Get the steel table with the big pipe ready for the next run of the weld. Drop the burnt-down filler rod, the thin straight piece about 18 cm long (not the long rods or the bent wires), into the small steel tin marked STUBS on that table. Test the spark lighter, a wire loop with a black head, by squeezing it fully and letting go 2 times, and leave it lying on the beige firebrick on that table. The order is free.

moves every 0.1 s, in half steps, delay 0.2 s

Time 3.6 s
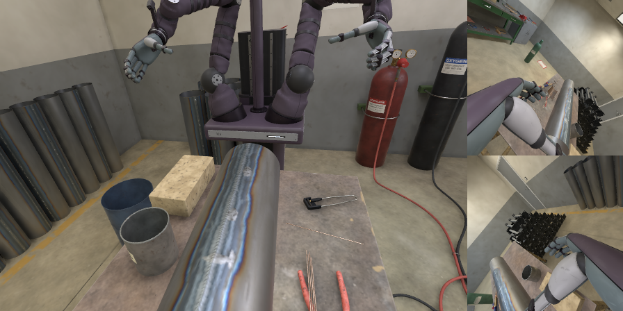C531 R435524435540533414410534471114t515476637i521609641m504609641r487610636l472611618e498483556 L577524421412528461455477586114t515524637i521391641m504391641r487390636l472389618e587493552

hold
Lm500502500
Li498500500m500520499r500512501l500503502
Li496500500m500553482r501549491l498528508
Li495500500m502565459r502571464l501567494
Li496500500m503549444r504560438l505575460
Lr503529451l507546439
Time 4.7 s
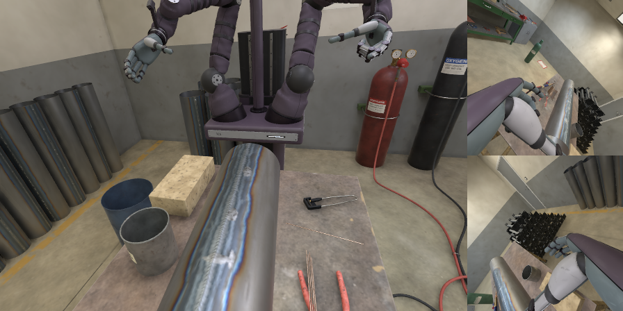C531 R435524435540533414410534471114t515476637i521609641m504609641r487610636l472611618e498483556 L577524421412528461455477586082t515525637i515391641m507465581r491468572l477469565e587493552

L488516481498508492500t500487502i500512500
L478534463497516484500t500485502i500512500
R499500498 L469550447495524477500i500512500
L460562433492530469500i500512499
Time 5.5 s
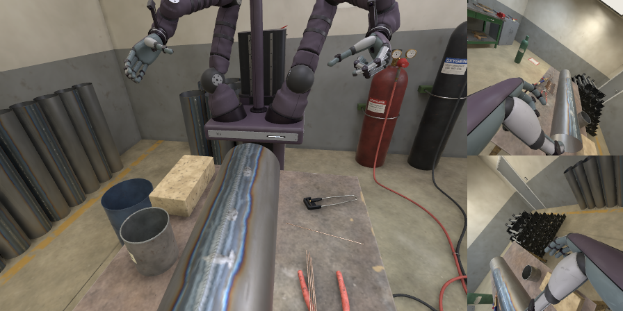C531 R436524435540533414410534471114t515476637i521609641m504609641r487610636l472611618e498483556 L570536410413544478470489595051t515507640i515418637m507465580r491468570l478469563e599488537

L446576423492532467500t500489485i500511495
L446578421491532465500t499490486i500510499
L444580421491532465500t499488491i501512500
L444582421489534466500t500489496i501510500
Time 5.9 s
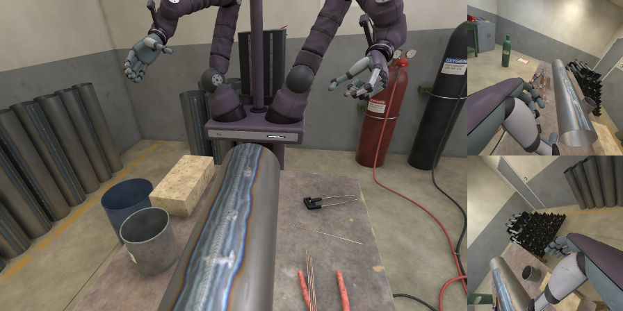C531 R435524435540533414410534471114t515476637i521609641m504609641r487610636l472611618e498483556 L562550397419559492488498599029t516493627i515433623m507465580r491468570l478469563e605484514

L442584422490534468500t501488499i500505500
L439586421490534468500t501491500i500503500
L439586421488532468500t501493500
L437586421488532468500t501496500i500501500
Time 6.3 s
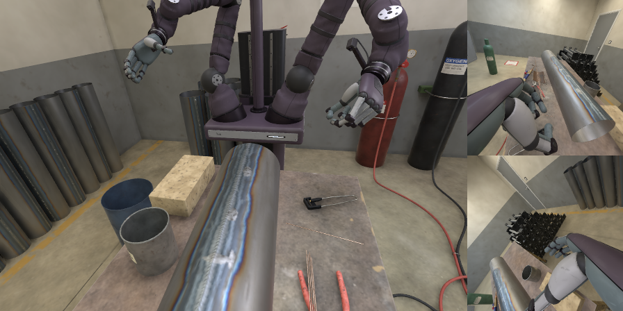C531 R435524435540533414410534471114t515476637i521609641m504609641r487610636l472611618e498483556 L553566383434575505511504599008t516477622i516443623m507465580r491468570l478469563e593480482

L439584425488534468500t500500499i501506497m500500499r500499499l500499498
L439584427488534468500t500498500i500501500m499500500r500499500l500500499
L440584429488534468500t500498499i501504498m500500499r500500499l500500499
L441584433488534468500t500492498i501507497m500500496r500500496l500499497
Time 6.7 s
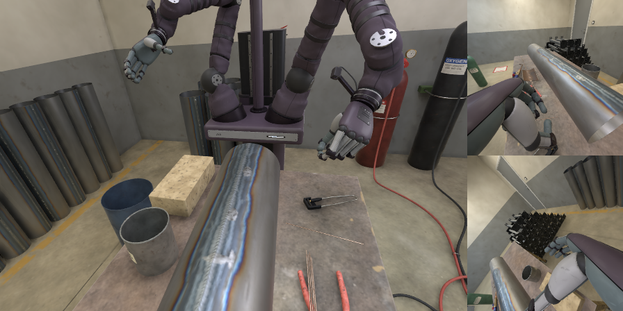C531 R435524435540533414410534471114t515476637i521609641m504609641r487610636l472611618e498483556 L544581370451586511532506595003t516474621i517446622m507465579r491467570l478468562e578484461

L444584436488534468500t500499500i499499500m500500501r500501500l500500501
L449582445487532471500t500501501i499496502r500500502
L455582456487530473500m500500503
L468568472490522480500
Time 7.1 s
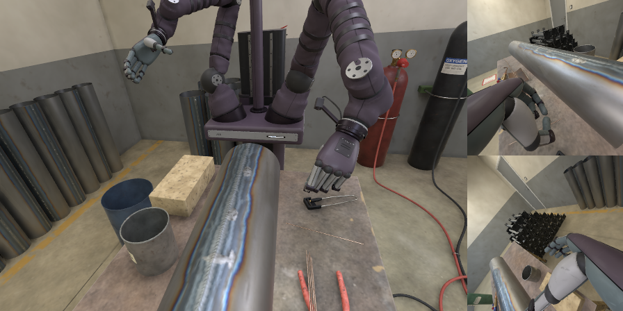C531 R435524435540533414410534471114t515476637i521609641m504609641r487610636l472611618e498483556 L536594360468594514549504587000t516469620i517448621m507465578r491468568l478468561e569491448

L481548485494514487500
L492524496496506493500
hold
L499502503
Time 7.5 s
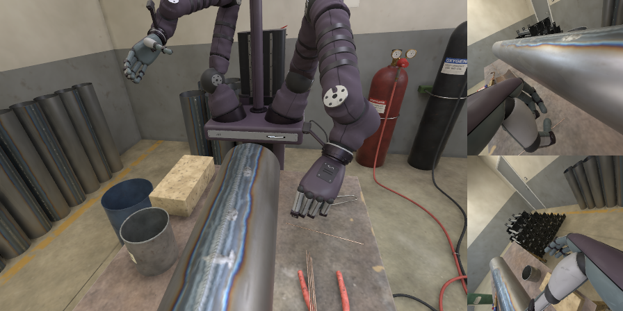C531 R435524435540533414410534471114t515476637i521609641m504609641r487610636l472611618e498483556 L532606355480597513560502580001t516471621i516444623m507465580r491468570l478468563e561499439

hold
hold
hold
hold
hold
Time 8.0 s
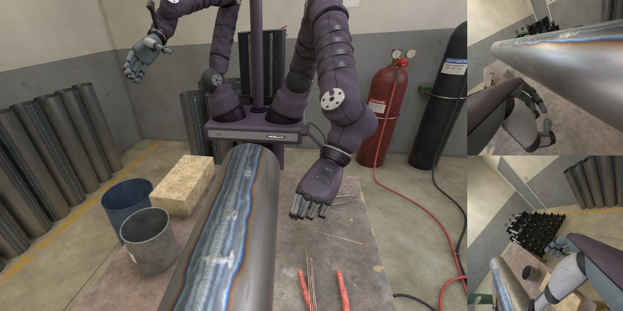C531 R435524435540533414410534471114t515476637i521609641m504609641r487610636l472611618e498483556 L532606355481597512560502580001t516471621i516444623m507465580r491468570l478468563e561499439

L501496504
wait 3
L501500502
L501512502
L499528503
L498548501
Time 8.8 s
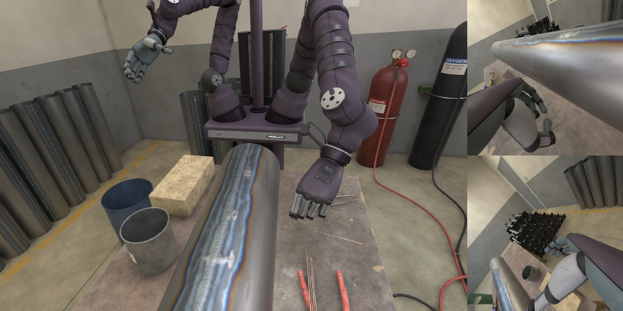C531 R435524435540533414410534471114t515476637i521609641m504609641r487610636l472611618e498483556 L532606355481597512560502580001t516471621i516444623m507465580r491468570l478468563e561499439

L498560501
L500558500
L501552502
L499536503
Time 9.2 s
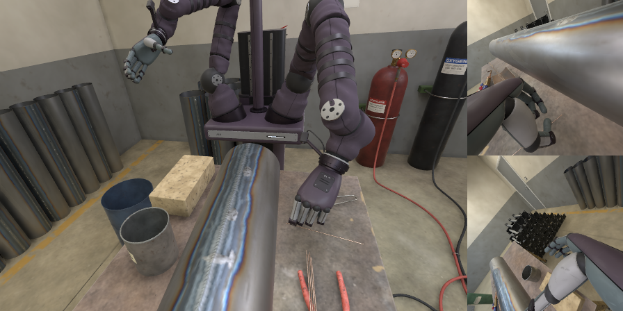C531 R435524435540533414410534471114t515476637i521609641m504609641r487610636l472611618e498483556 L532613355481597512560502580001t516471621i516444623m507465580r491468570l478468563e562502436

L499524503
L499512503
L501506502
hold
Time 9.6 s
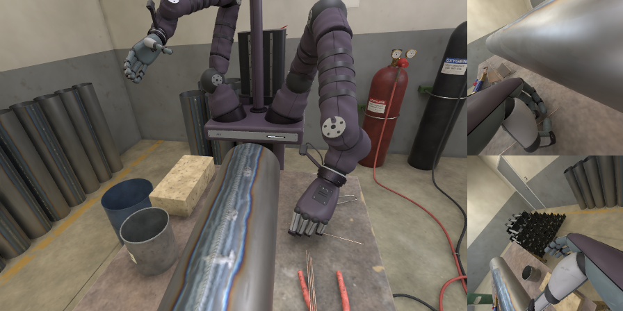C531 R435524435540533414410534471114t515476637i521609641m504609641r487610636l472611618e498483556 L531620355481597512560502580001t516471621i516444623m507465580r491468570l478468563e563506432

Lt500501501
hold
Lt500501502
L501504502
L501502502
Lt500496501i500505500
hold
L499502503i501505500
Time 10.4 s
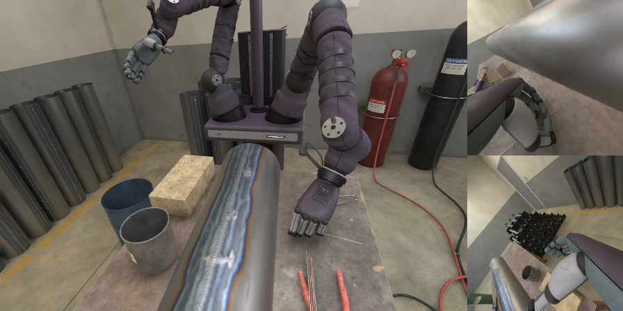C531 R435524435540533414410534471114t515476637i521609641m504609641r487610636l472611618e498483556 L532620355481597512560502580001t517471621i517445623m507465580r491468570l478468563e563506432

Li501505500
Lt500498500i501505500
Lt500503500i500501499
Lt500499500i500502499m500499499r500500498l500500499
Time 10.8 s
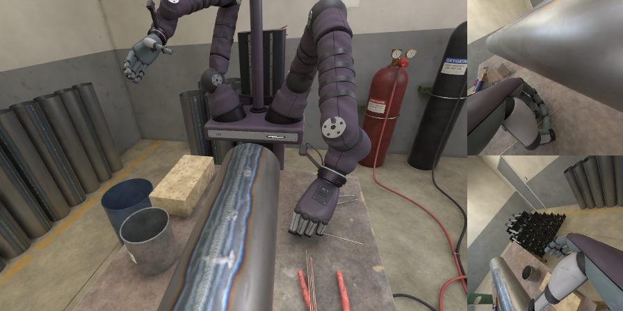C531 R435524435540533414410534471114t515476637i521609641m504609641r487610636l472611618e498483556 L531620355481597512560502580000t517468621i518451623m507466579r491468570l478468563e563506432

Lt500498499i500503498m500500496r500500496l500500497
L501494504t500497500
L501486504m500500496r500500496l500500497
L501466502t500498500i500503499m500500496r500499496l500499497
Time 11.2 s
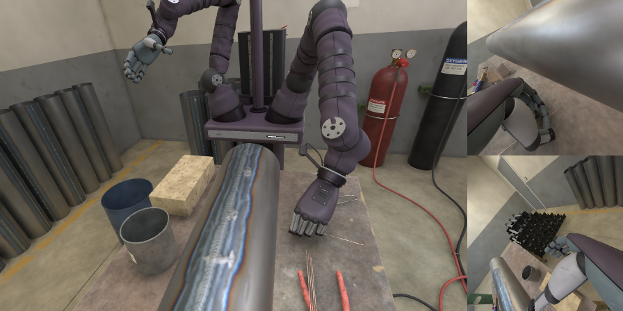C531 R435524435540533414410534471114t515476637i521609641m504609641r487610636l472611618e498483556 L531620355481597512560502580000t517467620i518454622m507465577r491468568l478468561e563506432

L501442502t500499500i500502500m500500496l500499497
L499424503m500499497r500499497e487466531
L499416503r500499499l499499498
L499420503i500501499l499499499
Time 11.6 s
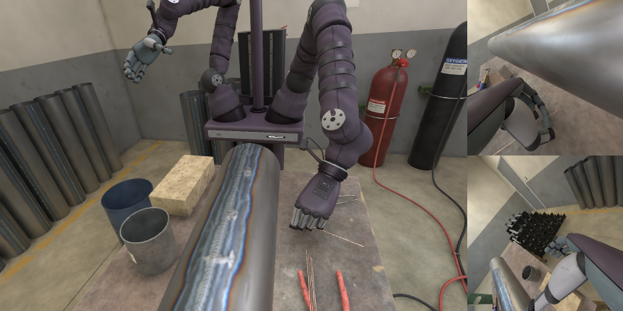C531 R435524435540533414410534471114t515476637i521609641m504609641r487610636l472611618e498483556 L531613355481597512560502580000t517466621i518454622m507465572r491467563l478467557e562502436

L501432502t500498500i500502499m500500501r500500501
L501452502
L501472502
hold
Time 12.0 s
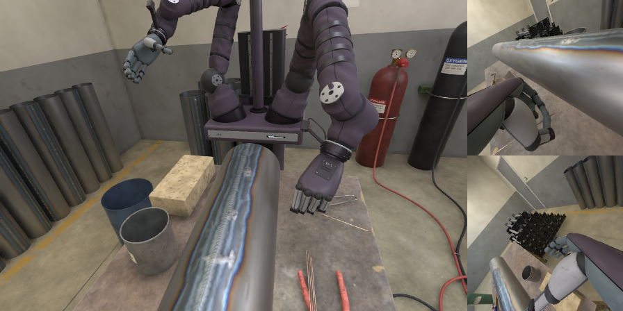C531 R435524435540533414410534471114t515476637i521609641m504609641r487610636l472611618e498483556 L531601355481597512560502580000t517466621i518454623m507464572r491466563l477467556e561497441

hold
hold
L503478497501498504500
L505454488503494510500
L502420472505486517500
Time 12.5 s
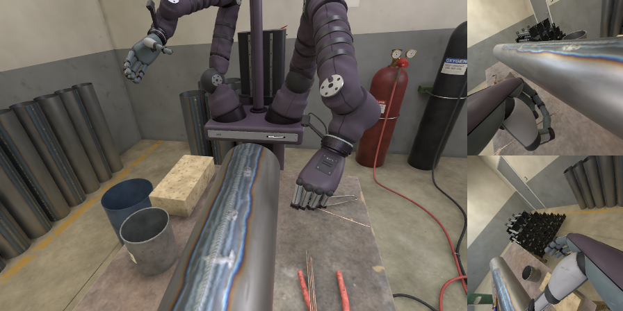C531 R435524435540533414410534471114t515476637i521609641m504609641r487610636l472611618e498483556 L531600355481597512560502580000t517466621i518454623m507464572r491466563l477467556e561497441

L494398460509478520500
L475386453510472524500
L453386452512470524500
L434392456509468522500
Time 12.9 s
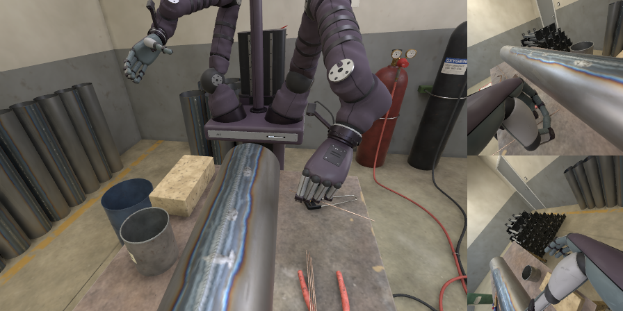C531 R435524435540533414410534471114t515476637i521609641m504609641r487610636l472611618e498483556 L531587350471595513553504585000t517466621i518454623m507464572r491466563l477467556e562495443

L420400460509466522500e453494511
L409406466507464521500
L401414471507464521500
L393422475505464522500t500498499i501503498
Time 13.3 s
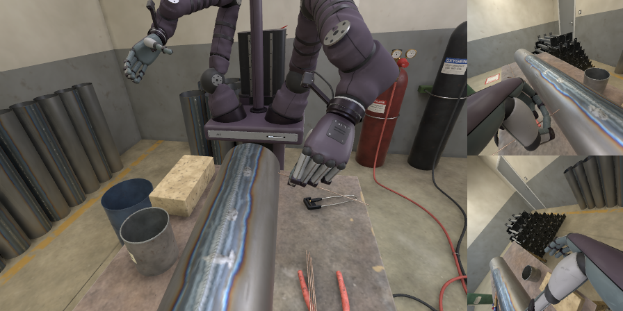C531 R435524435540533414410534471114t515476637i521609641m504609641r487610636l472611618e498483556 L521572343458590513538505592000t517466621i518454623m507464572r491466563l477467556e558494444

L388428477505466522500m499500499r500500499
L385434480503466522500t500497499i501504498r500499499l500500499
L379440482501466523500m500499498r500499498l500499499
L378448484501466523500m500499498r500499498l500499498
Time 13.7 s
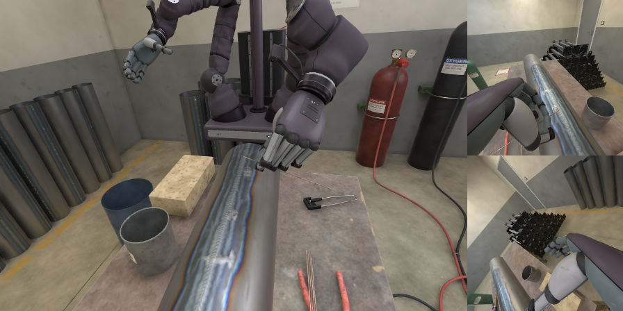C531 R435524435540533414410534471114t515476637i521609641m504609641r487610636l472611618e498483556 L501556337444583505515504599000t517466621i518454623m507464571r491466563l477467556e545494448

L374454487500468525500m500499498
L371460488498468526500m500500498r500499498
L369466489496468528500
L367474492494470529500e399546526
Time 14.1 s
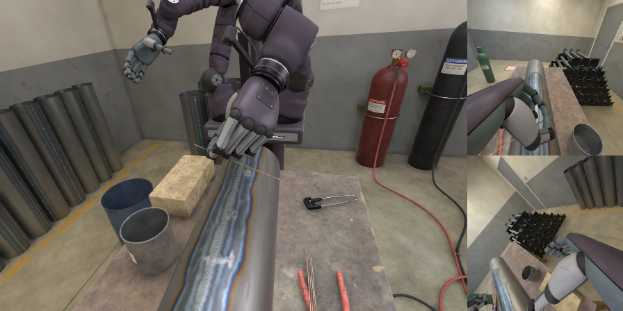C531 R435524435540533414410534471114t515476637i521609641m504609641r487610636l472611618e498483556 L480548333434575494496504600000t517466621i518454623m507463569r491465560l477466554e532496451

L367482492493470532500
L366492494492472534500
L366502494488472535500
L372516494487474538500
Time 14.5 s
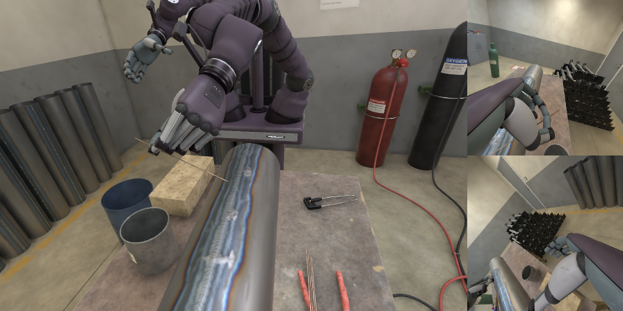C531 R435524435540533414410534471114t515476637i521609641m504609641r487610636l472611618e498483556 L458543330425563480478505597000t517466621i518454623m507464568r491464559l477466554e515505455

L379528496483476539500
L396542497483478539500
L418552499482482537500
L448546502486486530500
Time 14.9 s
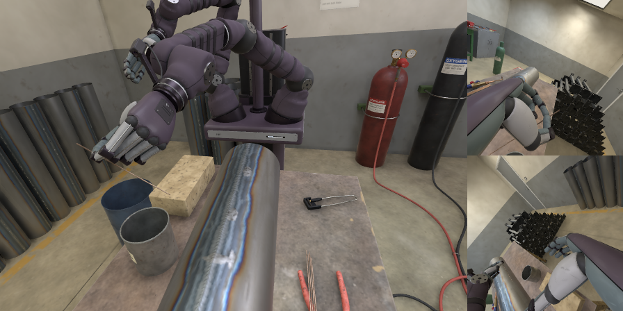C531 R435524435540533414410534471114t515476637i521609641m504609641r487610636l472611618e498483556 L438544327418547466464505593000t517466621i518455623m507464568r491464559l477466554e503516457

L475532502491492519500
L493516504
Lt500498499i500502498m500500501r500501502l500500501
L503502501498498501500m500500503l500501502
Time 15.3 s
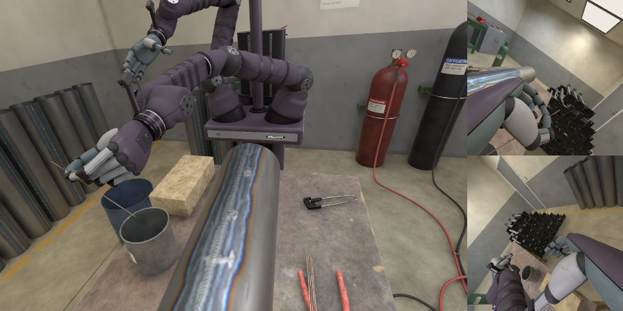C531 R435524435540533414411534471114t515476637i521609641m504609641r487610636l472611618e498483556 L426551327415528455455506589000t517466621i518455623m507464568r491464559l477466554e491534460

L504500501r500501503
Lm500500503r500501502
hold
L507506502
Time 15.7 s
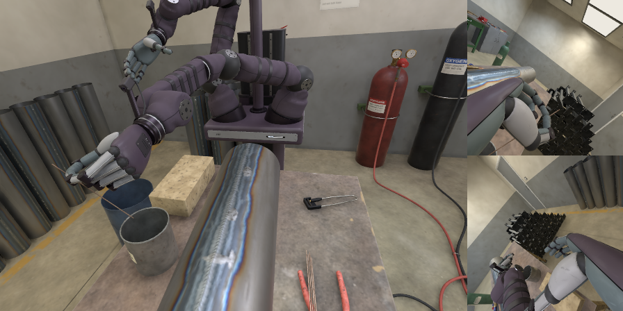C531 R435524435540533414411534471114t515476637i521609641m504609641r487610636l472611618e498483556 L426552327415527455454506589000t517466621i518454623m507464570r491465562l477466556e491535461

L510520505
L519540509
L525558513
L530572516
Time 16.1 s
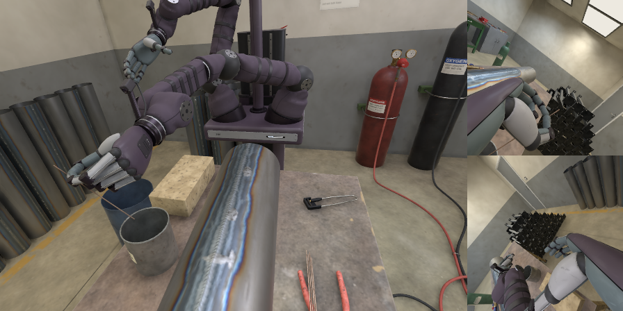C531 R435524435540533414411534471114t515476637i521609641m504609641r487610636l472611618e498483556 L427554327415527454454506589000t517466621i518454623m507464571r491466563l477466556e491534461

L531578518
L529580520
L528578521
L524568517
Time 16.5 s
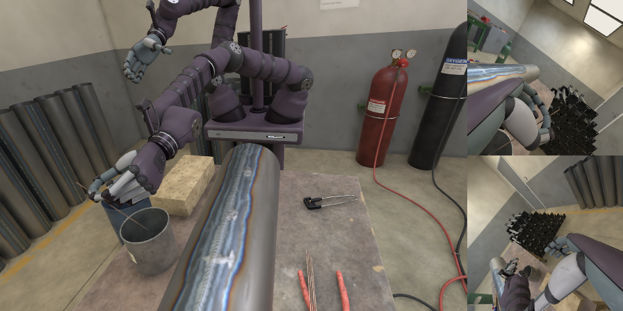C531 R435524435540533414411534471114t515476637i521609641m504609641r487610636l472611618e498483556 L432566329415527454454506588000t517466621i518454623m507464571r491466563l477466556e496527458

L519554515
L515532508t500499500i500502499
L510516505t500501500i500501500
Lt500502500i500498500
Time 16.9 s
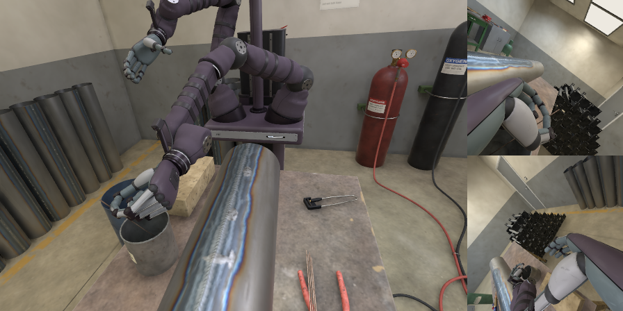C531 R435524435540533414411534471114t515476637i521609641m504609641r487610636l472611618e498483556 L435577332415527454454506589000t517465621i518454623m507464571r491466563l477466556e498526456

Lt499505500i499495500
Lt499510501i499487500m500500502r500501502l500501502
Lt499509502i498488500m500500503r500501504l500501504
Lt500506500r500501505l501501505
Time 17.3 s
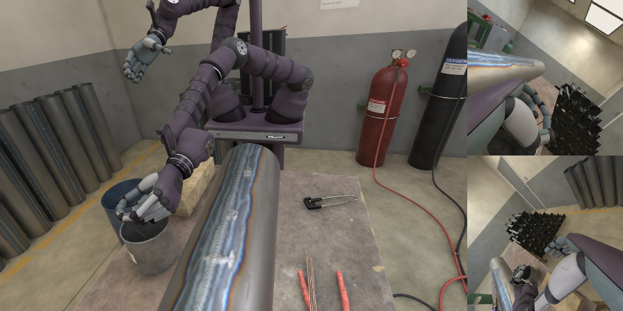C531 R435524435540533414411534471114t515476637i521609641m504609641r487610636l472611618e498483556 L436579332415527454454506589000t517469621i517451623m507464572r491466563l477467556e498526456

Lm500501506r500501505
Li500499500l500501503
hold
Lr500500501
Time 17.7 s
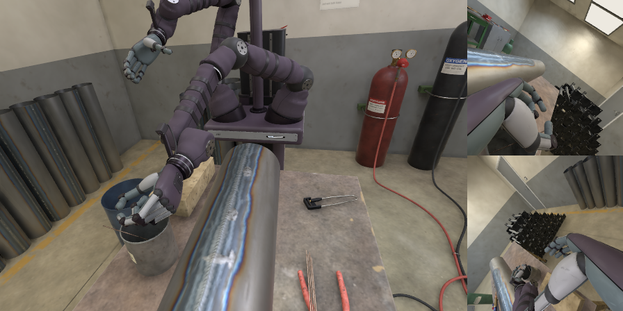C531 R435524435540533414411534471114t515476637i521609641m504609641r487610636l472611618e498483556 L436579332415527454454506589009t516476622i516440623m507464576r491468568l478468561e498526456

hold
hold
Lm500500501
hold
L504498501
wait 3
L509476503503502497500t499506501i499494500
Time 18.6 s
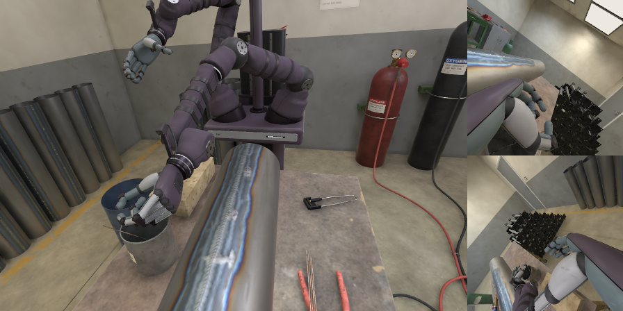C531 R435524435540533414411534471114t515476637i521609641m504609641r487610636l472611618e498483556 L436579332415527454454506589009t516477621i516440623m507465580r491468570l477469562e498526456

L522452504505504494500t497510501i499489500
L553426508510508484500t497509500
L584418513514514477500t498506500
L612424517516518472500t500502500
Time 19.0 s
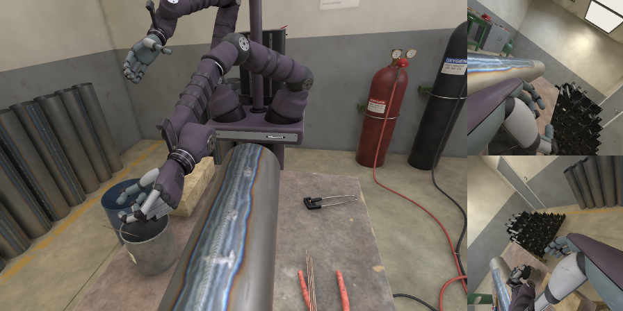C531 R435524435540533414411534471114t515476637i521609641m504609641r487610636l472611618e498483556 L439573332415531457456505590023t514485622i515430623m507465580r491468570l477469563e501519456

L630438520518520471500t502501500
L639458521519520473500
L642470524519520473500
L643482526517520476500
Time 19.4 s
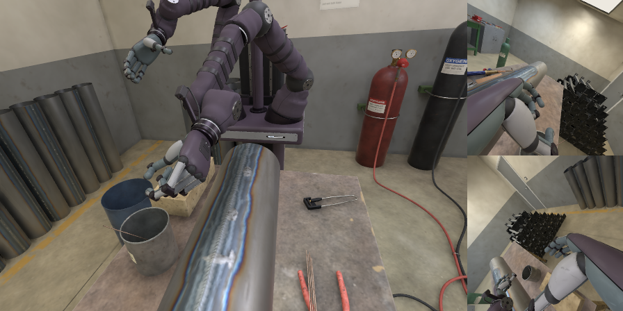C531 R435524435540533414411534471114t515476637i521609641m504609641r487610636l472611618e498483556 L459564336418548469466502594026t515487622i515429623m507465580r491468570l477469563e523499455

L643490526516520476500
L641500529512518479500
L640508531511518482500
L639518536510516484500
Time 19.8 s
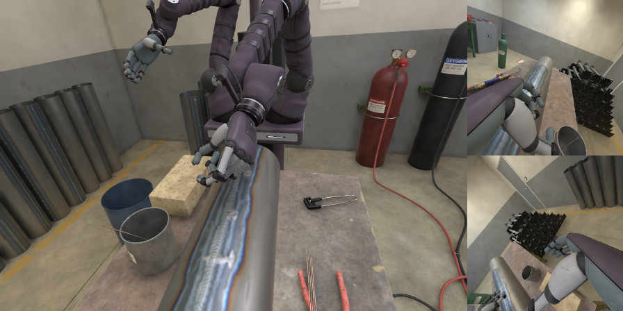C531 R435524435540533414411534471114t515476637i521609641m504609641r487610636l472611618e498483556 L479562340422560481474498597026t516488622i515429623m507465580r491468570l477469563e543491453

L636524539510514484500
L633532542508512485500
L629540543506510486500
L626548548504508486500
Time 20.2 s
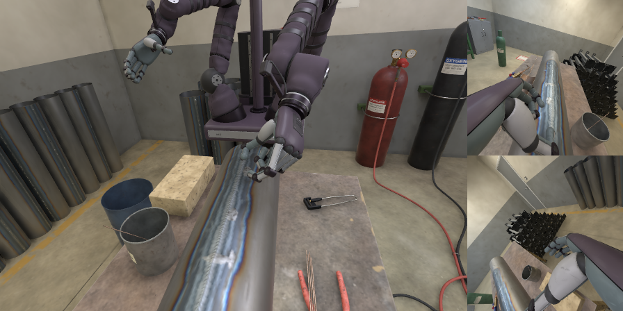C531 R435524435540533415411534471114t515476637i521609641m504609641r487610636l472611618e497483556 L502566346427568491482494598026t516488622i515429623m507465580r491468570l477469563e567487454

L623554549502506487500
L616560556500506487500
L612564557500504487500
L607570559498504488500
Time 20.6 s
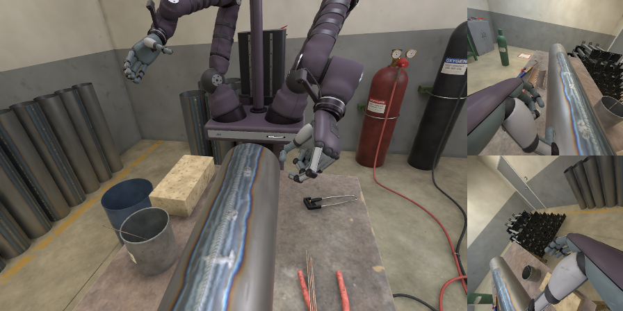C531 R435524435540533414411534471114t515476637i521609641m504609641r487610636l472611618e497483556 L524575354432574495486494599026t516488622i515429623m507465580r491468570l477469563e583487458

L603576560498502486500
L597584562496500487500
L589588562495500485500
L572590557496500487500
